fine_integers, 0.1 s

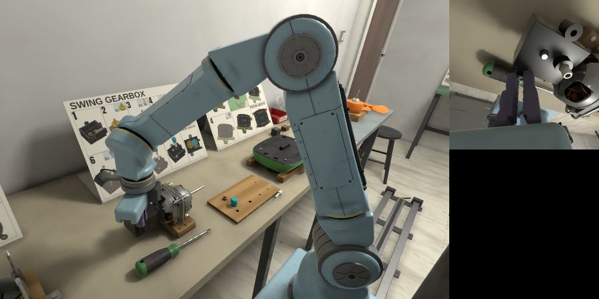R 427 243 88, 0 0 -100, 64 -77 0, 8. Base. Camera 16 458 509, 57 -67 -47, -73 -68 7
42726,24285,8822,-29543,-10602,29,758,0,0,0

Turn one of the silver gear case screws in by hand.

42918,24133,9084,-28924,-12340,44,2258,6,9,1
